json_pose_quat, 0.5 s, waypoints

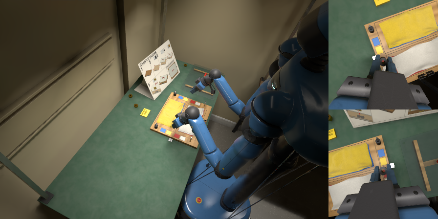R 495 -251 110, 49 5 -87, 8 -100 -1, 21. L 438 88 108, 38 -14 -92, -35 -94 0, 21. Base. Camera 182 770 1069, 30 -58 -75, -83 -54 9
{"right": {"position": [0.495, -0.251, 0.110], "rotation": [0.014, -0.967, -0.040, -0.252], "gripper": 0.021}, "left": {"position": [0.438, 0.088, 0.108], "rotation": [0.035, 0.963, -0.175, 0.203], "gripper": 0.021}, "base": [0.000, 0.000, 0.000]}

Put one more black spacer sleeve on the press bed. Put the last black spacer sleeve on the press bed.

{"right": {"position": [0.496, -0.251, 0.110], "rotation": [0.012, -0.967, -0.035, -0.251], "gripper": 0.000}, "left": {"position": [0.439, 0.088, 0.108], "rotation": [0.036, 0.962, -0.179, 0.202], "gripper": 0.000}, "base": [-0.083, -0.012, -0.003]}
